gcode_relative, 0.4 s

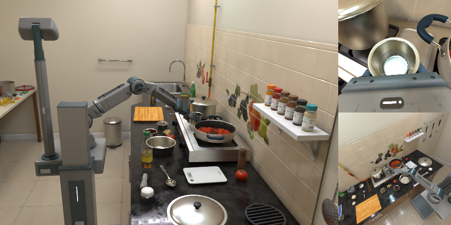R 381 -762 154, 37 -70 -61, -89 -46 -1, 81. Base. Camera -1566 -272 861, 94 -14 -31, -14 -99 3

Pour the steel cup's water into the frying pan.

G91 G1 X-42.4 Y20.1 Z44.4 A0.0 B0.0 C-3.5 S60.0
